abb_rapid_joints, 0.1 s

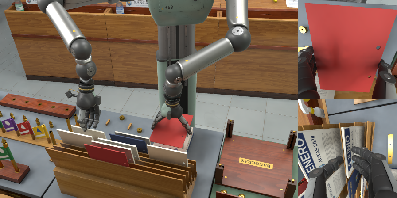R joints 106 64 -123 103 -61 -13 -31, 559 -427 259, 29 -12 -95, -88 35 -31, 21, tips 0 -21 145, 23 19 146, 0 19 147, -23 19 147. L joints 72 -3 -101 71 -73 -12 51, 463 -84 119, -3 -3 -100, 37 93 -4, 126, tips 0 82 141, 23 -81 142, 0 -81 142, -23 -81 142. Torso joints 888. Base. Camera 1560 -166 1165, -78 -1 -62, 4 100 -6
T_ROB_R: MoveAbsJ [105.7,63.8,-123.0,103.0,-61.0,-13.1,-31.5], vmax, fine, tool0;
T_ROB_R: g_MoveTo 21.5;
T_ROB_R: Set_thumb [0.0,-20.6,145.0];
T_ROB_R: Set_index [23.0,18.9,146.2];
T_ROB_R: Set_middle [0.0,18.6,147.0];
T_ROB_R: Set_ring [-23.0,19.4,147.1];
T_ROB_L: MoveAbsJ [71.7,-2.7,-100.7,71.0,-73.4,-12.0,51.3], vmax, fine, tool0;
T_ROB_L: g_MoveTo 126.1;
T_ROB_L: Set_thumb [0.0,81.7,141.2];
T_ROB_L: Set_index [23.0,-81.5,142.0];
T_ROB_L: Set_middle [0.0,-81.3,141.9];
T_ROB_L: Set_ring [-23.0,-81.2,142.4];
Set_torso [887.6];
Set_base [0.0,0.0,0.0];

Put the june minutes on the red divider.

T_ROB_R: g_MoveTo 21.6;
T_ROB_R: Set_thumb [0.0,-20.0,145.1];
T_ROB_R: Set_index [23.0,19.0,146.2];
T_ROB_R: Set_middle [0.0,18.7,147.0];
T_ROB_R: Set_ring [-23.0,19.5,147.0];
T_ROB_L: MoveAbsJ [71.7,-2.6,-100.6,71.1,-73.4,-12.0,51.3], vmax, fine, tool0;
T_ROB_L: Set_thumb [0.0,65.7,147.2];
T_ROB_L: Set_index [23.0,-72.3,146.0];
T_ROB_L: Set_middle [0.0,-72.4,145.9];
T_ROB_L: Set_ring [-23.0,-71.2,146.8];
Set_base [-0.1,0.1,0.0];
